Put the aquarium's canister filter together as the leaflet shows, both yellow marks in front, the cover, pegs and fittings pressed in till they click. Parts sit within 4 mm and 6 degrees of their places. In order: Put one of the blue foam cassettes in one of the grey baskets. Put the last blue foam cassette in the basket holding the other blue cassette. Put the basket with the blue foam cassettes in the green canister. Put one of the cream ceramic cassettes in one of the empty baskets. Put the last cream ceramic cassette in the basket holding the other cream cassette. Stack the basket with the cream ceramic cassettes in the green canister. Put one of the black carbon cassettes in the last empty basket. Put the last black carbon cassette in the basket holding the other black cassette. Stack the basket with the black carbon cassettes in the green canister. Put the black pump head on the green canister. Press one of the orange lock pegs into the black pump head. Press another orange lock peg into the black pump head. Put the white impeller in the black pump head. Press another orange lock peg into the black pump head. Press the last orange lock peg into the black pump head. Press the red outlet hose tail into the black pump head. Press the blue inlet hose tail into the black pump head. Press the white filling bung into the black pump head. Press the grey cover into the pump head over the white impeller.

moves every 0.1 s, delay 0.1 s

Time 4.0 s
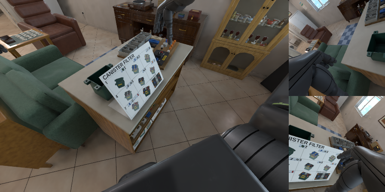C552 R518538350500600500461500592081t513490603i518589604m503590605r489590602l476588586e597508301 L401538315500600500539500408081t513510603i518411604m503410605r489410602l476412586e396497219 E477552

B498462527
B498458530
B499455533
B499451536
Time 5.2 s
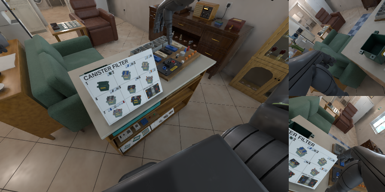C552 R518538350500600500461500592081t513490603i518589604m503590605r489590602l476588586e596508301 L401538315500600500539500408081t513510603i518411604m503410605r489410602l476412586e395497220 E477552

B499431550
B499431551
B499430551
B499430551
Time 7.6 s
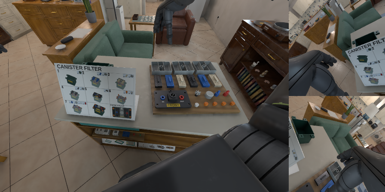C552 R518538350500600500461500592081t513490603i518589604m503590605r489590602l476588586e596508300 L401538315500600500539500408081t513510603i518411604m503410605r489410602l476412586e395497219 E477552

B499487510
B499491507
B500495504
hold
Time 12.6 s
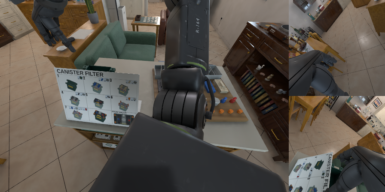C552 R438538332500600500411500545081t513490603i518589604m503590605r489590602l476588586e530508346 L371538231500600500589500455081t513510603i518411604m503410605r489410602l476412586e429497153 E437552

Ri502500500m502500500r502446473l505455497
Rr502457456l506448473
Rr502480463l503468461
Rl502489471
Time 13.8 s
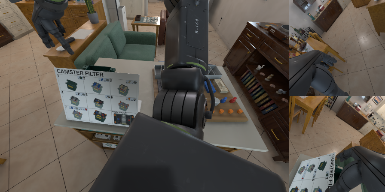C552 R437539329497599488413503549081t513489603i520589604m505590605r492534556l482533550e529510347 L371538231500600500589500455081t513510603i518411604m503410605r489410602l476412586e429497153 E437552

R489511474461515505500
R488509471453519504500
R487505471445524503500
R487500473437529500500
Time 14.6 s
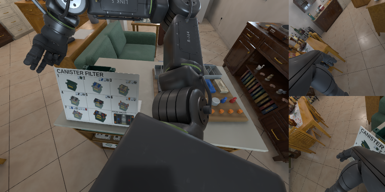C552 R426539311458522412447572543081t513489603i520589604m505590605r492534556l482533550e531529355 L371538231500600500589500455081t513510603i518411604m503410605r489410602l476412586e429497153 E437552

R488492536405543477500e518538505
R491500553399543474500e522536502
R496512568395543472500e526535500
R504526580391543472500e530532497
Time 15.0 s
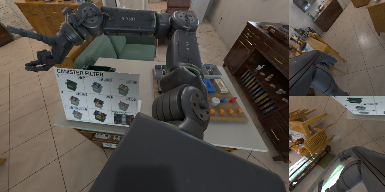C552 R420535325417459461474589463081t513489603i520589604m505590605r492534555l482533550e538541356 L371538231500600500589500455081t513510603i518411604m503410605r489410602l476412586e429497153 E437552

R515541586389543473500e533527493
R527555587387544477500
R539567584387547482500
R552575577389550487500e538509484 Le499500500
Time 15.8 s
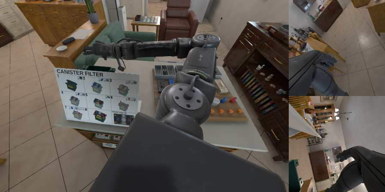C552 R447580380449574544419442503081t513489603i520589604m505590605r492534555l482533550e563549346 L371538231500600500589500455081t513510603i518411604m503410605r489410602l476412586e429497153 E437552

R595562527425574505500e526478480
R599554519435577505500e523473480
R603544512446579503500e518470481
R605532506458580500500e515465481
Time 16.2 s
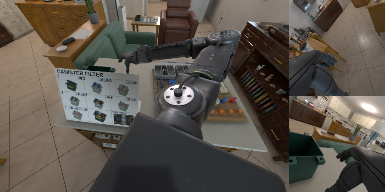C552 R479602388462593502470486594081t513489603i520589604m505590605r492534555l482533550e571541339 L371538231500600500589500455081t513510603i518411604m503410605r489410602l476412586e429497153 E437552

R606521500468578496500e509463483
R604509495478575493500e504461484
R598498492486570490500e501462485
R590489489492564487500e496462487
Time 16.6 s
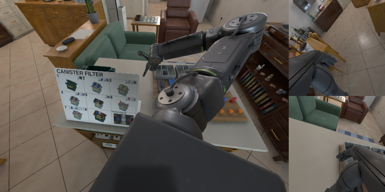C552 R515609389464593500556521580081t513489603i520589604m505590605r492534555l482533550e574528332 L371538231500600500589500455081t513510603i518411604m503410605r489410602l476412586e429497153 E437552

R579481487497557486500e492464489
R567477487500549485500e491467491
R555475487503540486500e489472493
R543477488503532487500e490477495
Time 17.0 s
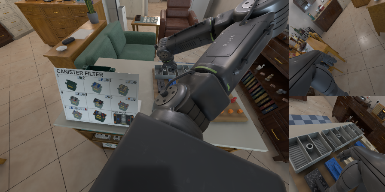C552 R542603385483598515596512527081t513489603i520589604m505590605r492534555l482533550e572516329 L371538231500600500589500455081t513510603i518411604m503410605r489410602l476412586e429497154 E437552

R531480490503524490500e490482497
R520486493502516493500
R511492496
R505497498501503498500
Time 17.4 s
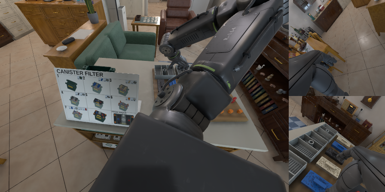C552 R552597382499598520600501500081t513489603i520589604m505590605r492534555l482533550e570511327 L371538231500600500589500455081t513510603i518411604m503410605r489410602l476412586e429497154 E437552

hold
R501499499
hold
hold
hold
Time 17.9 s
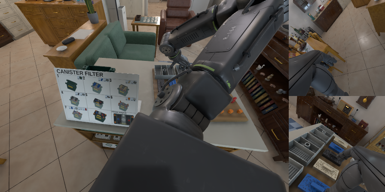C552 R553597382500598521600500499081t513489603i520589604m505590605r492534555l482533550e570511327 L371538231500600500589500455081t513510603i518411604m503410605r489410602l476412586e429497154 E437552

hold
R501499498
hold
hold
R501499498
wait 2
R500500499i500499500
R500507499t500506501i500491501m500494500e494498505
R501516499t500511501i500486501m500488500e487497510
R501527498t500511501i500486501m500488500e480498517
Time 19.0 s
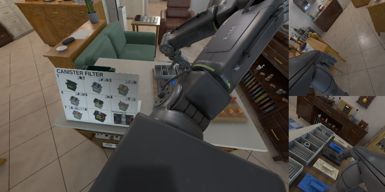C552 R553598382500598521600500499080t513493604i520583605m505586605r492534555l482533550e568511329 L371538231500600500589500455081t513510603i518411604m503410605r489410602l476412586e428497154 E437552

R501535498500501500500t500512500i500488500m500488500e481506521
R501539498t500512500i500489500m500488500e486515522
R501540498t500512500i500490500m500488500
R501534498t500513500i500488500m500488500
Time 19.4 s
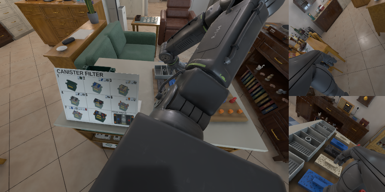C552 R553610382501598521600500498049t513508605i520567606m505570605r492534555l482533550e563514336 L371538231500600500589500455081t513510603i518411604m503410605r489410602l476412586e429497153 E437552

R501526499t500511500i500494500m500488500
R500516498t500510500i500494500m500495500
Rt500503500i500496500m500495500
Rt500503500m500497500
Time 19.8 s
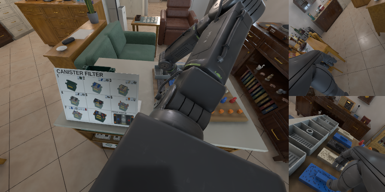C552 R553619382501598521600500498025t513521605i520558606m505559605r492534555l482533550e562519339 L371538231500600500589500455081t513510603i518411604m503410605r489410602l476412586e429497153 E437552

Rt501509497i499494498m500493498r500500499
Rt500502500i500500499m500499500r500501500
Ri500501500r500500501
R501503501500499500500m500502501r500500501
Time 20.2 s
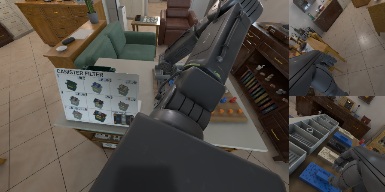C552 R553619382501598521600500498017t513525604i519554604m505554605r492534555l482533550e562519339 L371538231500600500589500455081t513510603i518411604m503410605r489410602l476412586e429497153 E437552

R501510504
R501518505500498500500
R501523504500498500500
R501522502
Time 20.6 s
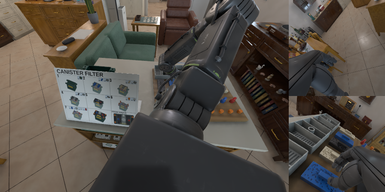C552 R553623383500598521600500499020t513523605i520556605m505556605r492534556l482533550e561523342 L371538231500600500589500455081t513510603i518411604m503410605r489410602l476412586e429497154 E437552

R501518500e503518505
R500512499e505515502
hold
hold
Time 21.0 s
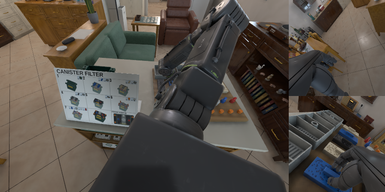C552 R553629384500598520600500500020t513523605i520556605m505556605r492534556l482533550e562528343 L371538231500600500589500455081t513510603i518411604m503410605r489410602l476412586e429497153 E437552

hold
hold
Rt500506500i500495500m500495500
hold
Rt500506500i500495500m500495500
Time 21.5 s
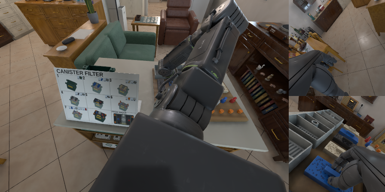C552 R553630384500598521600500500013t513527605i520552605m505552606r492534556l482533550e562528343 L371538231500600500589500455081t513510603i518411604m503410605r489410602l476412586e429497153 E437552

Rt500505500i500495500m500494500
Rt500501500i500495500m500494500
Rt500505498i500498499m500498498r500500499
Rt501513495i499496498m500496497r500500498l500501498
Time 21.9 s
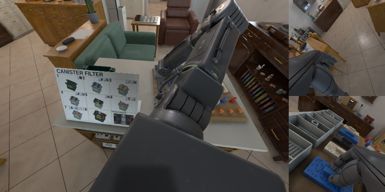C552 R553629384500598521600500500009t513527605i520549606m505549606r492534556l482533550e562528343 L371538231500600500589500455081t513510603i518411604m503410605r489410602l476412586e429497154 E437552

Rt502521492i499494497m499494496r500500497l501500498
R501496499t502519493i498492497m499492496l501500498
R501489499m499491496r500500498l501500498
R502478500i498491497r500500498
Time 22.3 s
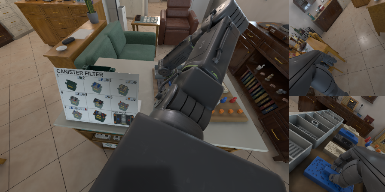C552 R553628384500598521600500500007t513530604i519550605m505550605r492534553l482533547e562527342 L371538231500600500589500455081t513510603i518411604m503410605r489410602l476412586e429497153 E437552

R505468502501500501500r500500498l500500498
R515464510502499502500r500500498l500500498
R528468521502500503500
R540475531502500504500r500500498l500501498
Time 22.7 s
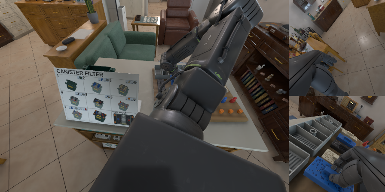C552 R557618387498598522600502501007t513530604i519550605m505549605r492534551l482533545e565520338 L371538231500600500589500455081t513510603i518411604m503410605r489410602l476412586e429497154 E437552

R547482537502500504500
R550486540503500503500
R551488540503500503500r500501498l500501499
R551490540503500503500
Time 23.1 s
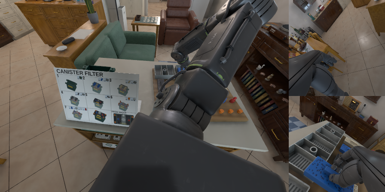C552 R573613400494597524600506500007t513530604i519550605m505549605r492534549l482534544e566519335 L371538231500600500589500454081t513510603i518411604m503410605r489410602l476412586e428497153 E437552

R551492540504500503500
R549497538504500503500
R546503536
R539509530503500502500m500492496r500501499
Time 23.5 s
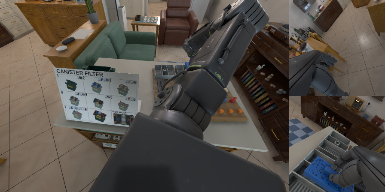C552 R590612414490596527599510500007t513530604i519550605m505549605r492534548l482535543e568527338 L371538231500600500589500454081t513510603i518411604m503410605r489410602l476412586e428497153 E437552

R529514522
R518513514502500501500
R509508506
hold
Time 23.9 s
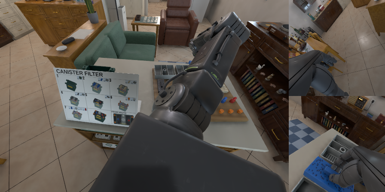C552 R597616420488595528599512501007t513530604i519550605m505549605r492535547l482535543e566536342 L371538231500600500589500454081t513510603i518411604m503410605r489410602l476412586e428497153 E437552

hold
hold
hold
R501504498502499499500
R502507497
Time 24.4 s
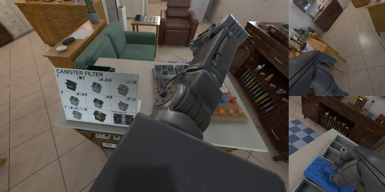C552 R598616421488595529599512501007t513530604i519550605m505549605r492535547l482535543e566536342 L371538231500600500589500455081t513510603i518411604m503410605r489410602l476412586e428497153 E437552

R503507496502499500500
R504505495501499499500t501517493r499501500
R503504496498499496500
R500504498495500492500
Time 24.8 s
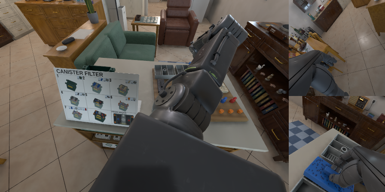C552 R599619420489595530599511502007t513530604i519550605m505549605r491536547l482535543e566536342 L371538231500600500589500455081t513510603i518411604m503410605r489410602l476412586e428497153 E437552

R497506500494500490500
R496508501494500489500
R497512501495500492500
R499515500
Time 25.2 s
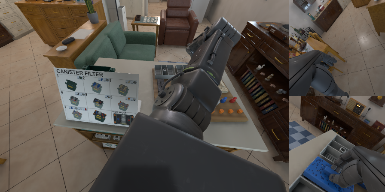C552 R598622420500597524600500502007t513530604i519550605m505549605r491536547l482535543e563540345 L371538231500600500589500455081t513510603i518411604m503410605r489410602l476412586e429497153 E437552

R499517499
R500515499
R500510499
R500506499
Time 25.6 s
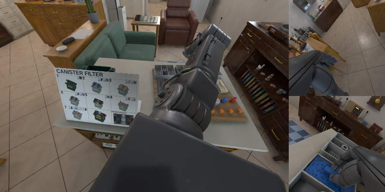C552 R598627420502598522600498502007t513530604i519550605m505550605r491536547l482535543e560545347 L371538231500600500589500455081t513510603i518411604m503410605r489410602l476412586e428497153 E437552

R500503498
hold
hold
R501500499
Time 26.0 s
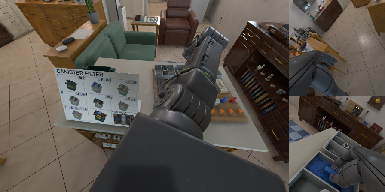C552 R598628420502598522600497502007t513530604i519550605m505549605r491536547l482535543e560545347 L371538231500600500589500455081t513510603i518411604m503410605r489410602l476412586e429497153 E437552

hold
hold
Rt500509497i500495498m500496498
R500497499t500501500i500499500m500499500
R500491499t500499500i500501500m500501500
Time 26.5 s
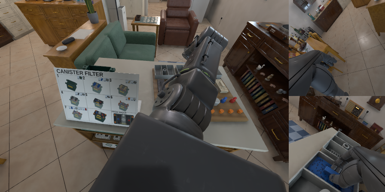C552 R598629420502598522600497502008t513530604i520550605m505549605r491536547l482535543e560545347 L371538231500600500589500455081t513510603i518411604m503410605r489410602l476412586e429497153 E437552

R501484498t500499500i499502500m500502500
R504473493t500499500i500502500m500502500
R508467485498500501500t500498500i500503500m500503500
R516471469497501501500t500496500i500504500m500504500r500499501l500500501
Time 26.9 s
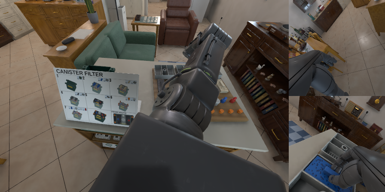C552 R599623419502598522600497502012t512528604i519552606m506552605r491536547l482535543e563539344 L371538230500600500589500455081t513510603i518411604m503410605r489410602l476412586e429497153 E437552

R524481455495501501500i500503500r500500503l500499503
R530491445495501501500r500499503
R532497442494501502500r501498504l501499504
R531500443494501502500t500499500r501498504l500500503e516476477
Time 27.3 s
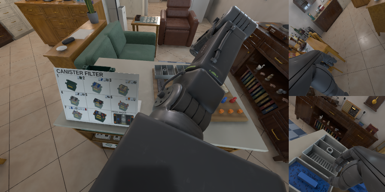C552 R606617405501598517600498501019t512524604i519555606m506555605r491535550l481534546e569527337 L371538231500600500589500455081t513510603i518411604m503410605r489410602l476412586e428497153 E437552

R529501447495501501500e514481479
R524501455496501501500r500500502
R519501465496501501500r499500502l501499502
R511500478
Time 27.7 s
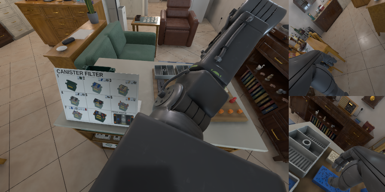C552 R615618388500599512600500500020t512523604i519555606m506555605r492534554l481534548e573521331 L371538231500600500589500455081t513510603i518411604m503410605r489410602l476412586e428497154 E437552

R505500489
hold
hold
hold
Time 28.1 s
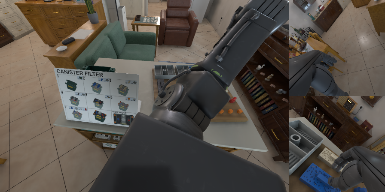C552 R617618384500599510600500500020t512523604i519555606m506555605r491533555l482533550e573521330 L371538231500600500589500455081t513510603i518411604m503410605r489410602l476412586e428497153 E437552

R500508498
R499517498
R499526498
R499528499
R500525498500499499500
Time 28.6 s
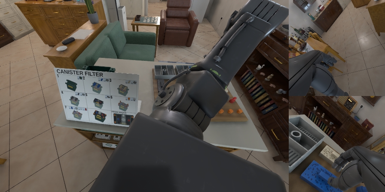C552 R617624384500599510600501500020t512523604i519555606m506555605r491533555l482533550e572526334 L371538231500600500589500455081t513510603i518411604m503410605r489410602l476412586e428497154 E437552

R500519498
hold
R500504499
hold
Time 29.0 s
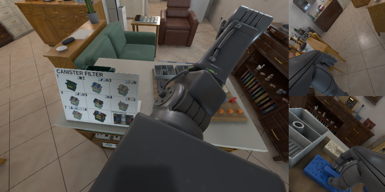C552 R617630384500599510600500501020t512523604i519555606m506555605r491533555l482533550e571529336 L371538231500600500589500455081t513510603i518411604m503410605r489410602l476412586e428497153 E437552

R500500499
hold
hold
Rt500505500i501494500m500495500
hold
